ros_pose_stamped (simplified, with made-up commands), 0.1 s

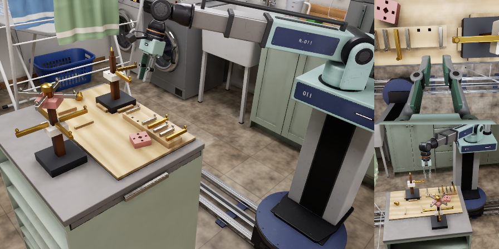R 588 -463 162, 34 0 -94, 0 -100 0, 20. Base. Camera 1222 390 635, -60 -60 -53, -72 69 4
pose: {position: {x: 0.5883, y: -0.4627, z: 0.1624}, orientation: {x: 0.985, y: 0.002, z: 0.175, w: 0.000}}
gripper: {position: 0.0199}
base: {forward: 0.0000, left: 0.0000, turn_left: 0.000}

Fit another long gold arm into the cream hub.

pose: {position: {x: 0.6087, y: -0.3894, z: 0.1223}, orientation: {x: 0.990, y: 0.001, z: 0.142, w: -0.002}}
